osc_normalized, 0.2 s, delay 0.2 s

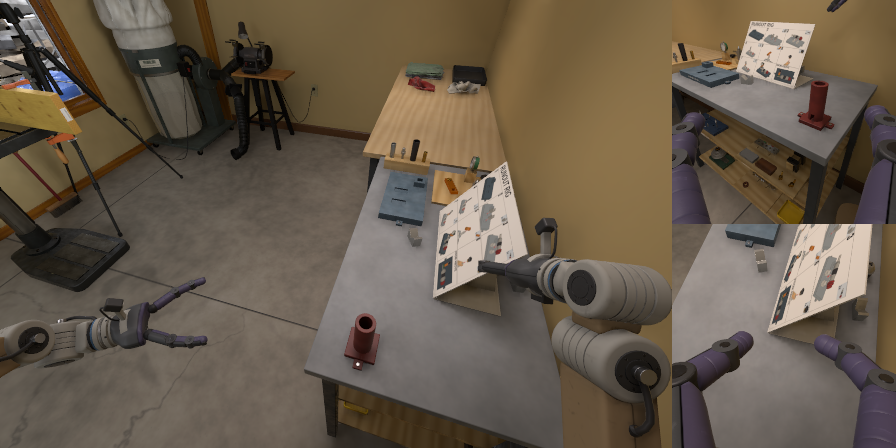R 441 -321 1143, 70 -6 -71, -9 -100 0, 49, tips 0 -33 146, 0 33 146. L 397 288 1048, 35 -93 -7, -93 -36 5, 126, tips 0 75 146, 0 -74 147. Base. Head 1 44. Camera 97 1 1583, 72 1 -69, 1 -100 0

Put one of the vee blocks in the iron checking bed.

[0.000, 0.001, 0.000, 0.000, 0.000, 0.000, 0.22, 0.000, 0.000, 0.000, 0.000, 0.000, 0.000, 0.000, 0.001, 0.000, 0.000, 0.000, 0.000, -1.00, 0.000, 0.000, 0.000, 0.000, 0.000, 0.000, -0.002, -0.008, 0.007, 0.000, 0.000]
